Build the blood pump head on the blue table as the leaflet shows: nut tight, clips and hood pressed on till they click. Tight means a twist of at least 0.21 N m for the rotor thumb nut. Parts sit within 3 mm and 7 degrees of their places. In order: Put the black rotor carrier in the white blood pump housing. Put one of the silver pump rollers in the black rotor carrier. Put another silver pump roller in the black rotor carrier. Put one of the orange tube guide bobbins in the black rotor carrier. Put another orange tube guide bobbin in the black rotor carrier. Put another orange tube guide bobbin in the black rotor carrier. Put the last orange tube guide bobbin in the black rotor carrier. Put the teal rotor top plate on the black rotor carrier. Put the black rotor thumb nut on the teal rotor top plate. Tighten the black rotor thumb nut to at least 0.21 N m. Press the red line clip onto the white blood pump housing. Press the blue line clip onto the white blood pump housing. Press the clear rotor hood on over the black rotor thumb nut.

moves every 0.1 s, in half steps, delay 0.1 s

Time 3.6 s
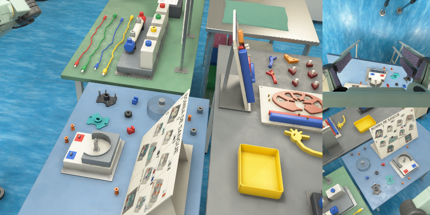C541 R362683455500600500496500600120e386645539

hold
B503499503
B511497510
B523494521
B535491532
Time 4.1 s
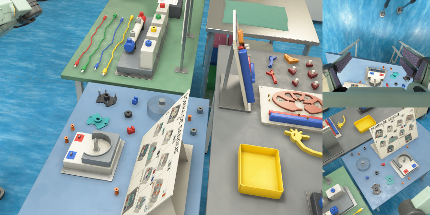C541 R365682456500600500494500600120e388645540

B546489542
B554488549
B561487556
B565486561
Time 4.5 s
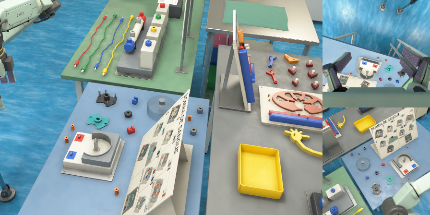C541 R391683467500600500482500598120e401645551

B567485562
B568485563
B566486561
B561487556
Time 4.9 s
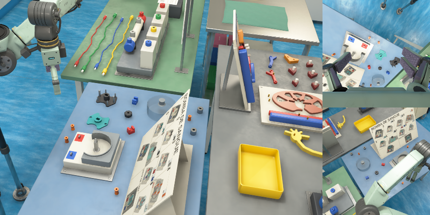C541 R426683487500600500465500594120e420645572

B556488551
B547489544
B536491535
B526493525
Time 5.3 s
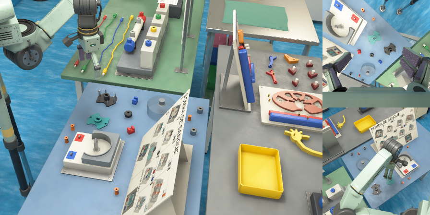C541 R450683508500600500452500588120e433645592

B515496513
hold
hold
hold
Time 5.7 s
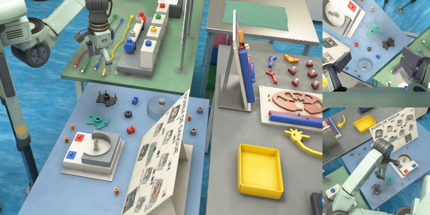C541 R455683514500600500449500586120e437645599

hold
hold
hold
hold
R500516510500494500460
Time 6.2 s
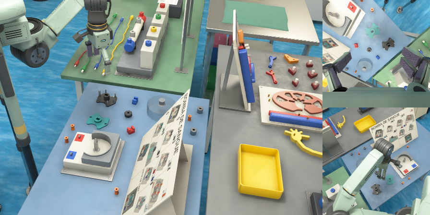C541 R455683513500600500449500586120e437645599

R501534523500486500460
R500556539500478500460
R499570548500472500460
R499582555500468500460
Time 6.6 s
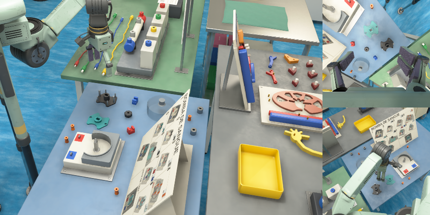C541 R455689518500600500442500581106e434647603

R499584555500468500460
R500584553500466500460
R500586553500466500460
R501586549500468500462
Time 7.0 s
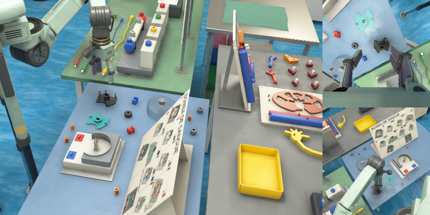C541 R455706529500600500425500566069e426655614

R501580542500470500500
R499564526500478500500
R500546514500486500500e487506508
R499524504e494496501
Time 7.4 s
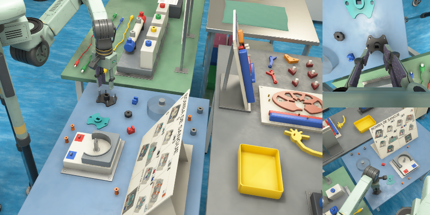C541 R455723537499600500413500549033e420661620

R500508500e500498500
hold
hold
hold
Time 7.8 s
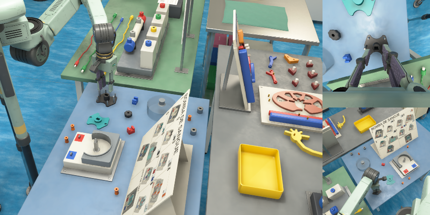C541 R455726537499600500412500547031e419661620

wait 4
R500514500
R498528499
R497536498
R498534499
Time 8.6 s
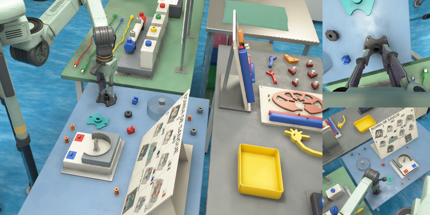C541 R455729537499600500412500547031e420662621

R499532502
R500528500
R500518500
hold
